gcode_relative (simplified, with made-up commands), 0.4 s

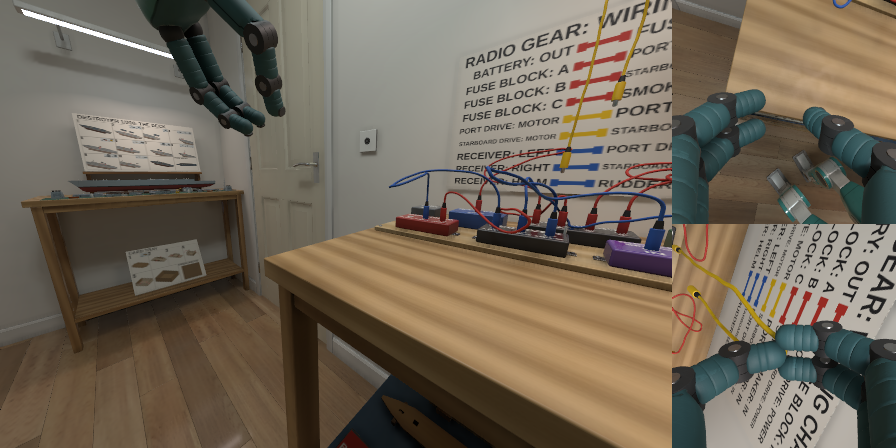R 605 -448 445, 53 -23 -82, 80 -19 57, 0, tips 0 -8 129, 12 3 130, -12 3 130. L 450 83 191, 33 -46 -82, -58 -79 21, 26, tips 0 22 145, 12 -21 146, -12 -21 147. Base. Head 0 13. Camera 190 0 124, 98 0 -22, 0 -100 0

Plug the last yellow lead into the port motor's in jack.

T2 G91 G1 X0.0 Y0.0 Z0.0 A0.0 B0.0 C0.0 S25.8
